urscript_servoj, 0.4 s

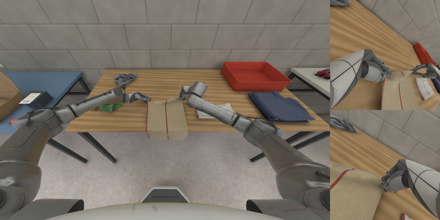R joints 44 36 -52 93 24 -59 61, 748 -126 52, 11 16 -98, 99 8 12, 0, tips 19 52 133, 27 60 137, 5 44 132, -11 51 131. L joints 50 49 -60 82 117 -27 41, 717 120 63, -19 -93 -31, -93 7 36, 0, tips 19 -53 133, 29 -57 137, 6 -46 133, -11 -51 131. Torso joints 725. Base. Head 0 49. Camera 135 1 621, 66 0 -75, 0 -100 0
servoj([0.7758, 0.6241, -0.9159, 1.6205, 0.4258, -1.0322, 1.0639]) # right
rq_move(255) # right
set_thumb([0.019, 0.052, 0.133]) # right
set_index([0.027, 0.060, 0.137]) # right
set_middle([0.005, 0.044, 0.132]) # right
set_ring([-0.011, 0.051, 0.131]) # right
servoj([0.8664, 0.8477, -1.0405, 1.4238, 2.0472, -0.4797, 0.7093]) # left
rq_move(255) # left
set_thumb([0.019, -0.053, 0.133]) # left
set_index([0.029, -0.057, 0.137]) # left
set_middle([0.006, -0.046, 0.133]) # left
set_ring([-0.011, -0.051, 0.131]) # left
set_torso([0.725])
set_base([0.000, 0.000, 0.0000])
set_head([0.0013, 0.8481])

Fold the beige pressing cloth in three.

servoj([0.8366, 0.5483, -0.9284, 1.4177, 0.4027, -0.9465, 1.0270]) # right
rq_move(254) # right
set_thumb([0.023, 0.082, 0.116]) # right
set_index([0.019, 0.033, 0.125]) # right
set_middle([0.006, 0.041, 0.130]) # right
set_ring([-0.011, 0.052, 0.131]) # right
servoj([0.9413, 0.7227, -1.0017, 1.1535, 2.0870, -0.6280, 0.6122]) # left
set_thumb([0.020, -0.064, 0.128]) # left
set_index([0.022, -0.042, 0.131]) # left
set_middle([0.006, -0.045, 0.133]) # left
set_torso([0.726])
